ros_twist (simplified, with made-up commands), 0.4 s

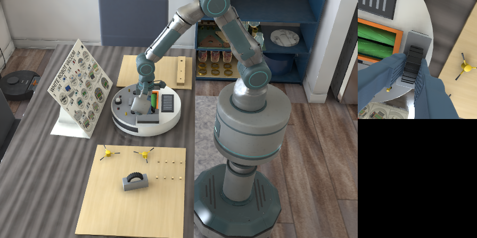R 479 91 892, 0 1 -100, -2 100 1, 19. Base. Camera 338 1475 2103, 0 -74 -67, -100 -2 2

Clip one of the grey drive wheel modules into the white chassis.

twist: {linear: {x: 0.000, y: 0.003, z: -0.011}, angular: {x: 0.00, y: 0.00, z: 0.00}}
gripper: {position: 0.000}
cmd_vel: {linear: {x: 0.000, y: 0.000}, angular: {z: 0.000}}
